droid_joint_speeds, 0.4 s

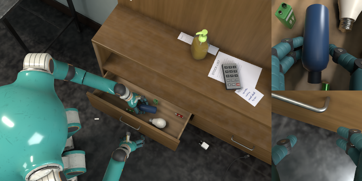R joints 53 36 -45 104 19 -46 82, 482 -9 205, 39 50 -77, 90 -40 19, 70, tips 0 -44 145, 12 43 147, -12 43 147. L joints 47 30 -19 83 -155 38 -87, 580 174 137, 52 -29 -80, -41 -91 6, 35, tips 0 26 145, 12 -28 147, -12 -25 146. Torso joints 54. Camera 454 -391 1737, 6 40 -92, 98 -21 -3

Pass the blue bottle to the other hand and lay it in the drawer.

[0.00, 0.00, 0.00, 0.00, 0.00, 0.00, 0.00, 0.44, 0.000, 0.000, 0.000, 0.000, 0.000, 0.000, 0.000, 0.000, 0.000, 0.03, -0.01, -0.02, -0.10, 0.02, -0.08, -0.03, 0.84, 0.000, 0.000, 0.000, 0.000, 0.000, 0.000, 0.000, 0.000, 0.000, 0.000]
